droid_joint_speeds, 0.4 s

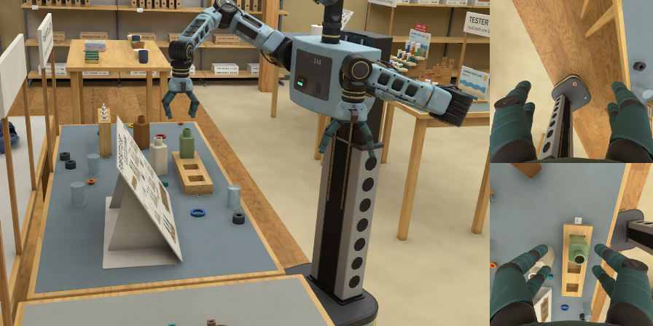R joints -47 136 37 102 -63 66 49, 481 -260 188, 0 1 -100, -98 20 0, 66, tips 19 -41 131, 19 41 131, -19 41 131, -19 -41 131. L joints 116 107 -95 131 -83 109 -11, 295 411 249, 0 0 -100, 80 -59 0, 112, tips 19 66 131, 19 -66 131, -19 -66 131, -19 66 131. Torso joints 702. Base. Camera 1271 1475 728, -49 -80 -35, -86 51 5

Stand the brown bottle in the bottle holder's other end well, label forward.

[-0.23, -0.21, 0.06, -0.81, -0.02, 0.28, -1.58, 0.41, 0.000, 0.000, 0.000, 0.000, 0.000, 0.000, 0.000, 0.000, 0.000, 0.000, 0.000, 0.000, 0.00, 0.01, 0.00, 0.00, 0.00, 0.00, -0.01, 0.00, 0.000, 0.000, 0.000, 0.000, 0.000, 0.000, 0.000, 0.000, 0.000, 0.000, 0.000, 0.000, 0.000, 0.000, 0.000, 0.000]
